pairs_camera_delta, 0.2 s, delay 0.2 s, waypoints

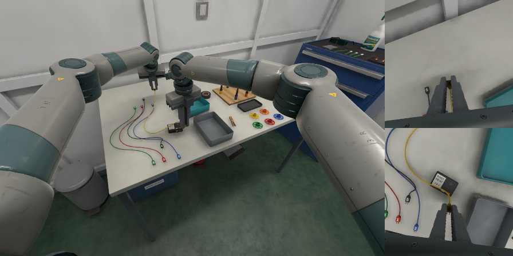R -34 -18 697, -2 71 71, 82 -39 41, 11. L -221 -237 925, -13 32 94, 97 -13 18, 11. Camera 531, 0 -73 -68

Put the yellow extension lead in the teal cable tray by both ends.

R: position x=-4 y=-142 z=-60 rotation rx=+7.1 ry=-11.1 rz=-7.2 grip=-11 | L: position x=+40 y=-70 z=-130 rotation rx=-10.6 ry=+21.7 rz=+36.1 grip=-11
